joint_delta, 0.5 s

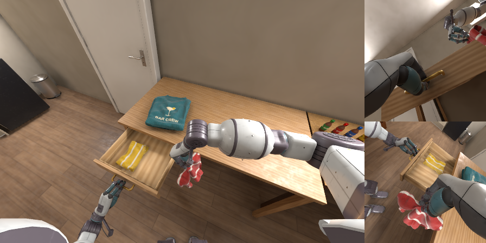R joints 60 40 -83 126 53 -76 18, 390 -17 898, -15 -32 -94, 37 86 -35, 0, tips 20 47 153, 34 60 154, 6 62 155. L joints -20 18 9 75 -14 72 33, 349 351 717, 88 -40 -25, -23 10 -97, 0, tips 21 -49 152, 28 -61 153, 7 -58 151. Torso joints 568. Base. Head 0 49. Camera 106 0 1546, 66 0 -75, 0 -100 0

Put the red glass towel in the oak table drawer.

R481407472391467497499500t505530488i494483492m501488494 L496502501504500497502501t504472488i501514494m500502499 B500500500
